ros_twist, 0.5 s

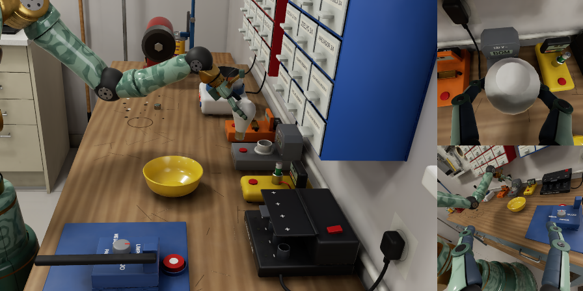R 337 -120 269, 16 95 -28, 91 -25 -32, 83, tips 0 -50 96, 0 49 97. L 450 493 154, 55 42 -72, 58 -81 -3, 50, tips 0 32 96, 0 -29 97. Camera 1044 -373 585, -54 71 -45, 77 63 6

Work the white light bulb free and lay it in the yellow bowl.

right_twist: {linear: {x: 0.000, y: 0.000, z: 0.001}, angular: {x: 0.00, y: 0.00, z: 0.00}}
right_gripper: {position: 0.083}
right_thumb: {thumb_x: 0.000, thumb_y: 0.000, thumb_z: 0.000}
right_index: {index_x: 0.000, index_y: 0.000, index_z: 0.000}
left_twist: {linear: {x: -0.010, y: -0.144, z: -0.001}, angular: {x: -0.31, y: 0.56, z: -0.27}}
left_gripper: {position: 0.035}
left_thumb: {thumb_x: 0.000, thumb_y: 0.000, thumb_z: 0.000}
left_index: {index_x: 0.000, index_y: 0.000, index_z: 0.000}
